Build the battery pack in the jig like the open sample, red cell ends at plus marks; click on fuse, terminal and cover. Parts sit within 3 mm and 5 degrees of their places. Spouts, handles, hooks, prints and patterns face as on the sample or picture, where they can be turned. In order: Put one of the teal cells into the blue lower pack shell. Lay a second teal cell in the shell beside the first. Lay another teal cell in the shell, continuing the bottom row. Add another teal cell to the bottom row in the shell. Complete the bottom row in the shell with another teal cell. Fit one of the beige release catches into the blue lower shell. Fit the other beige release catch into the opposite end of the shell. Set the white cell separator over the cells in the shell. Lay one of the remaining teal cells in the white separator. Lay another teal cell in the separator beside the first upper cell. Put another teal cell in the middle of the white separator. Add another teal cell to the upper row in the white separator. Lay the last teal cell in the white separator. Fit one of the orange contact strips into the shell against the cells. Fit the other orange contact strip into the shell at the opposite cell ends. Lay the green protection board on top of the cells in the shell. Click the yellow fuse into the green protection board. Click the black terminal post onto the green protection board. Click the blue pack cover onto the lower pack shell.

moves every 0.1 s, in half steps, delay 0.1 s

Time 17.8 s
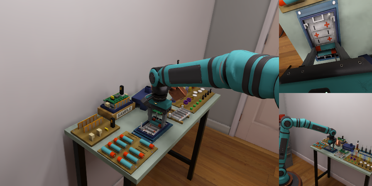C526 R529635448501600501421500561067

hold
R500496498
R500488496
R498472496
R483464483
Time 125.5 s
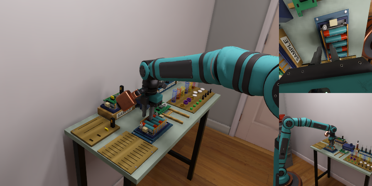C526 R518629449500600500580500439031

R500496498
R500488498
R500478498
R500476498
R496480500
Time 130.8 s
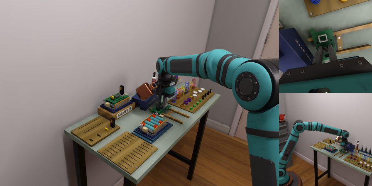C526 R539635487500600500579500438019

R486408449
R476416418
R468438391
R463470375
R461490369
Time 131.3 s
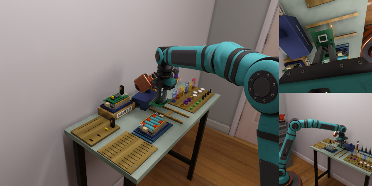C526 R534619473500600500579500439019

R459504369
R463512375
R470518396
R477520424500498502500
R487514457
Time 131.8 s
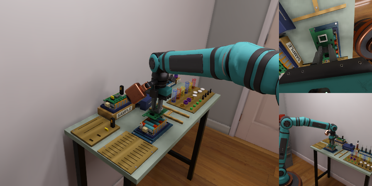C526 R527621447500600500579500439019

hold
R500500494
hold
hold
R500500498
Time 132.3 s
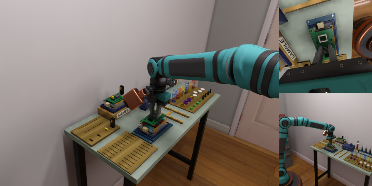C526 R526623443499600500580501439019

R500502498
R500506498
R500508498500502500500
R500510498
R500512498
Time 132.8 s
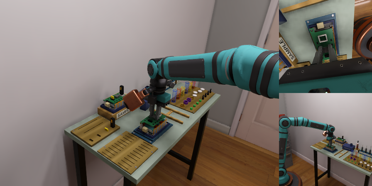C526 R526625443499600500579500439019

R500512498
R500510498
hold
hold
R500498498
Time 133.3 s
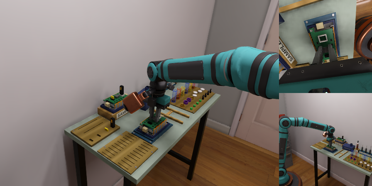C526 R526627443499600500579500439019

hold
hold
R500498498500500500512
hold
hold
hold
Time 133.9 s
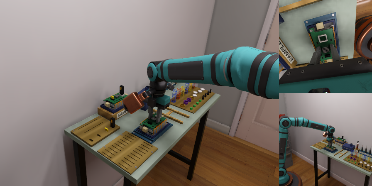C526 R526627443500600500579500439031

R500486498
R500466498
R482450495
R451446488
R415458482
R387476476
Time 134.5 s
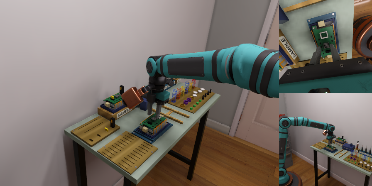C526 R521620443499600500579500439031

R374492473
R366500472
R366506470500502500500
R366510472
R372524473
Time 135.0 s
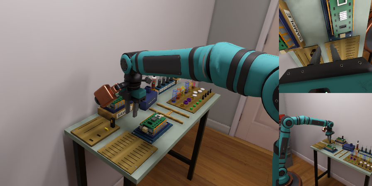C526 R494619437500600500579500438031

R381540475
R409554479
R449560486
R480550495
R500530498
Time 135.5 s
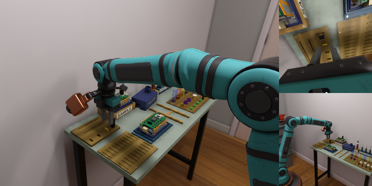C526 R473629433501600500578499438031

hold
hold
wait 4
R502498500
hold
hold
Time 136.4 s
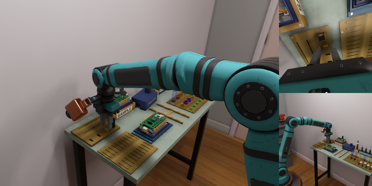C526 R473632433500600500578500438031

hold
R500508500
R500518498500498500500
R500526498
R502522498
R502514500
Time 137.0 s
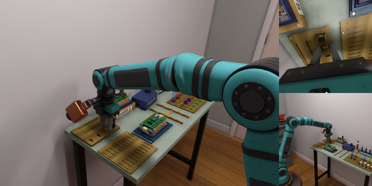C526 R473635433500600500579500439031

hold
hold
hold
R500496498500500500480
hold
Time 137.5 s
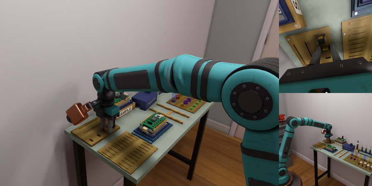C526 R473637433500600500579500439027

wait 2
R502496498500500500492
R502482498
R504462498
R514432499
R532414502
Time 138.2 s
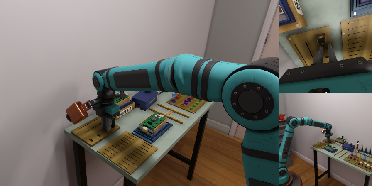C526 R473633433500600500579500439017

R560414504
R586428506
R606454506
R618472507
R622490507
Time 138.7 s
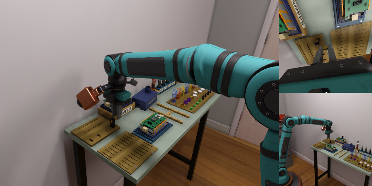C526 R489619435500600500579500439017

R624502509
R620508509
R612512508
R590516505
R566518503
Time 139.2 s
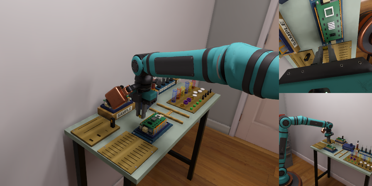C526 R514620437500600500579500439017

R536512501
hold
R502500498500498500500
hold
hold
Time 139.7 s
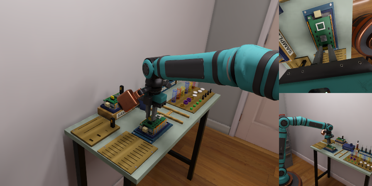C526 R521622437500600500579500439017

R500500498
R500502498502500500500
R500506498
R500506496
R500510496
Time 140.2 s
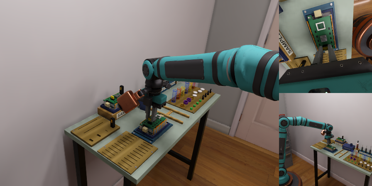C526 R521623437500600500580500439017

R500514498
R500518498
R500524498
R500530498
R500532498
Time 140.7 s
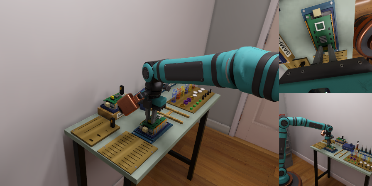C526 R521626437500600501580500439017

R500534498
hold
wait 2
R500516500
R500502500
R500500498
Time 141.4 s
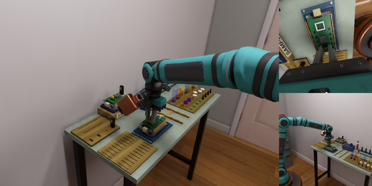C526 R521626437500600500579500439017

R500500498
hold
hold
R502500498500500500512
hold
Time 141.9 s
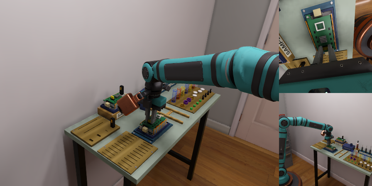C526 R521626437500600500580500439017

hold
R500496498
R500492498
R500478498
R494460498
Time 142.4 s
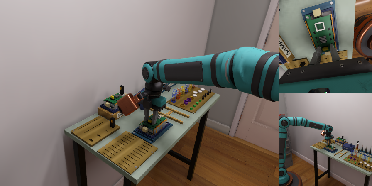C526 R521626437500600500580500439029

R472444500
R442444504
R409462507
R391484510500502500500
R381502509
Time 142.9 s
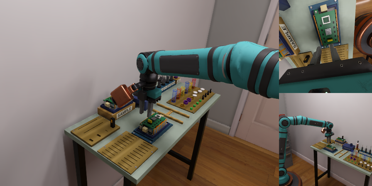C526 R510616438500600500580500439029

R379512509
R383518510
R391522508
R413524506
R440524504
